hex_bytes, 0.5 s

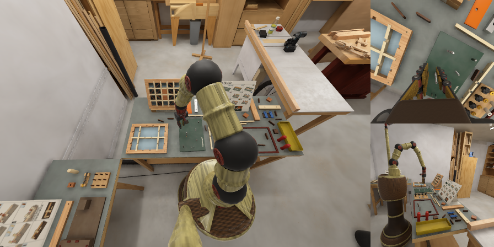R -28 898 500, -1 100 0, 86 1 50, 22. Base. Camera 1885, 0 87 50, 100 0 0

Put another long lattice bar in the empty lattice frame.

5C8D777F17FE7F646FE03800800800
